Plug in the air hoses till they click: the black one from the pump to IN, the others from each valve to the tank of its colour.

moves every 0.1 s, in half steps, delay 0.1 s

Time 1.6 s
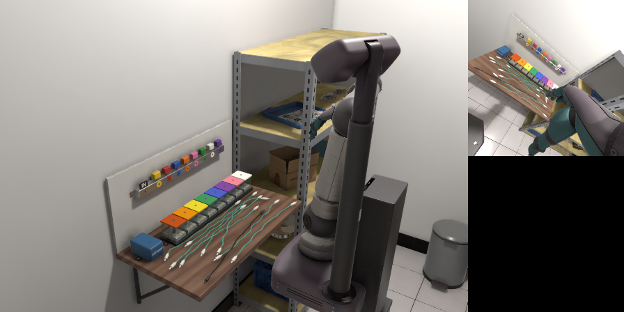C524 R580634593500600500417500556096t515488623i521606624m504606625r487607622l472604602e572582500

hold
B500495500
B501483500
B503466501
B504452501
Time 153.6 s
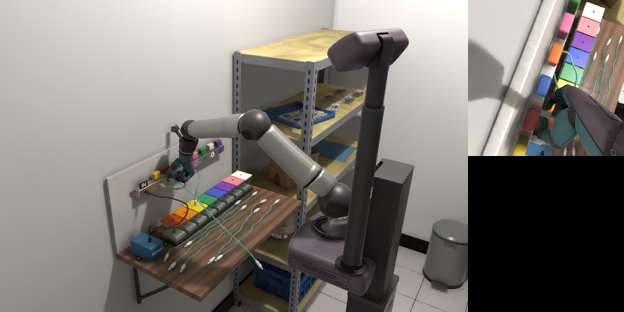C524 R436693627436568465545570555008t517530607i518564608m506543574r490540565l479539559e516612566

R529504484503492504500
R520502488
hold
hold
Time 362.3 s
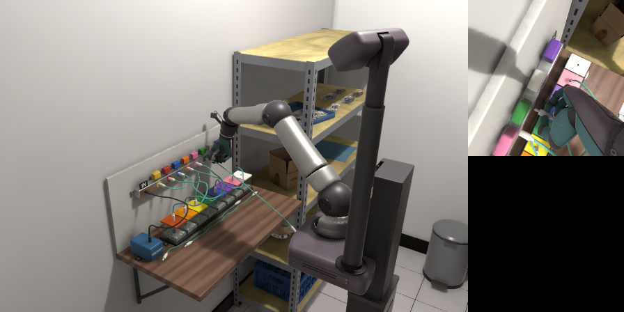C524 R472694672437566460535571561000t519535606i519555608m507545562r490543556l478542551e537614599

R493498505
R493500505
R492500507
R490498506t501509496i502491495
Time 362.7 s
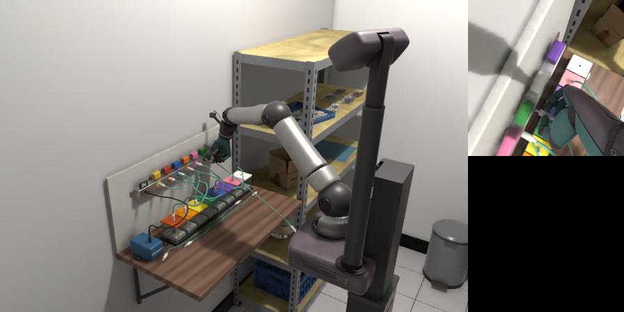C524 R471694673437566460535571561000t518535606i519556608m507545562r490543556l478542551e536615600

R490498506t501511494i502489493
R491496504t503512494i503488492
Rt504513492i501486490
Rt505515491i500485490
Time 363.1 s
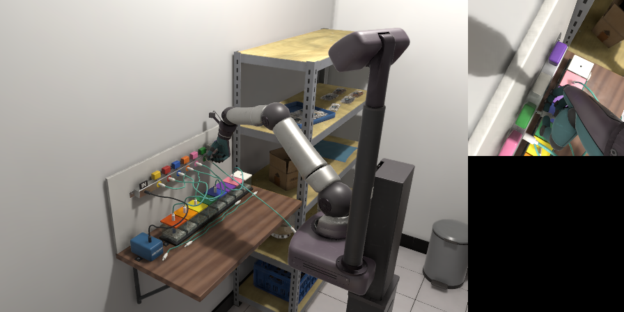C524 R469694674437566460535571561000t515535606i520555608m507545562r490543556l478542551e535616601

Rt505516491
hold
Rt506516491
hold
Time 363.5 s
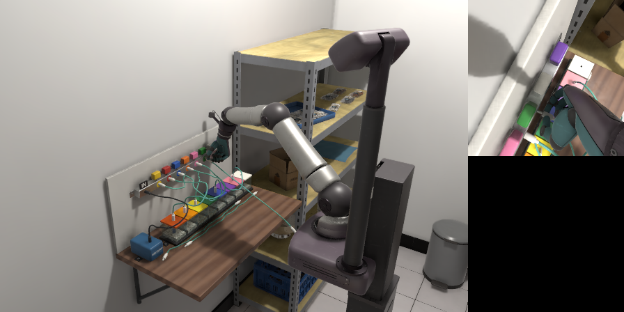C524 R469694674437566460535571561000t515535605i519555608m507545562r490543556l478542551e535616601

R496498503
R494498503
R493498505
hold
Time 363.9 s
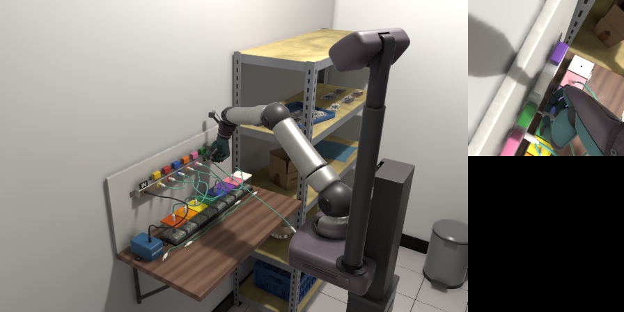C524 R469694674437566460535571561000t515535605i519555608m507545562r490543556l478542551e535617601

hold
hold
R500498500
R505498496
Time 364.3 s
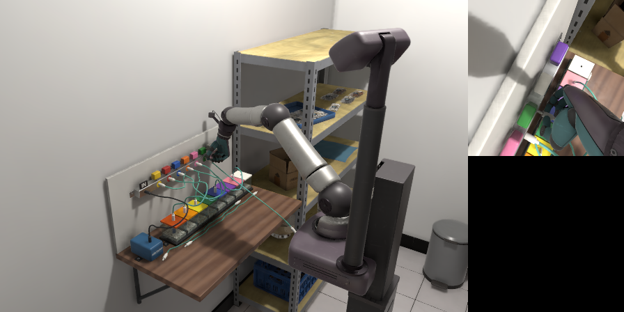C524 R469694674437566460535571561000t515535605i519555608m507545562r490543556l478542551e535617601

R509498491
R514498487
hold
Rt504512494i502488492
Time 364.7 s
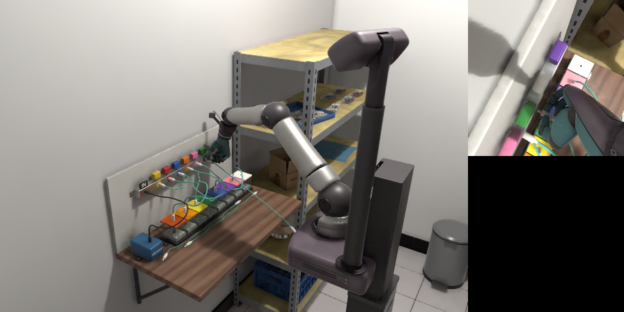C524 R470694673436566460535571561000t518535606i519555608m507545562r490543556l478542551e536615600

R507498495t503507497i501493495
hold
hold
Rt502507497
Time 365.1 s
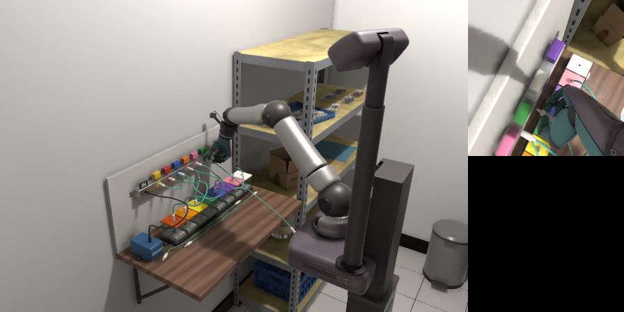C524 R471694673437566460535571561000t519535606i519555608m507545562r490543556l478542551e536614599

hold
hold
R501498498500494500500
R501498498501490498500
